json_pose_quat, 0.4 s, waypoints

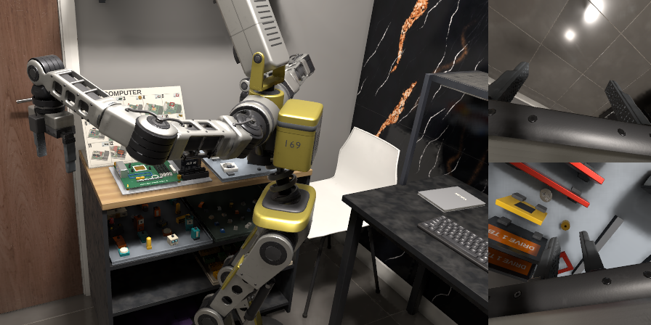R 253 -620 76, 0 0 -100, 10 100 0, 29. L 432 444 331, 0 0 -100, -92 38 0, 110. Base. Camera -227 1270 798, 22 -88 -41, -96 -27 7
{"right": {"position": [0.253, -0.620, 0.076], "rotation": [0.000, -0.049, -0.999, -0.002], "gripper": 0.029}, "left": {"position": [0.432, 0.444, 0.331], "rotation": [0.001, 0.557, -0.831, 0.000], "gripper": 0.110}, "base": [0.000, 0.000, 0.000]}

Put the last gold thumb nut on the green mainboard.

{"right": {"position": [0.247, -0.627, 0.060], "rotation": [0.000, -0.022, -1.000, 0.001]}, "left": {"position": [0.432, 0.444, 0.332], "rotation": [0.000, 0.553, -0.833, 0.001]}}
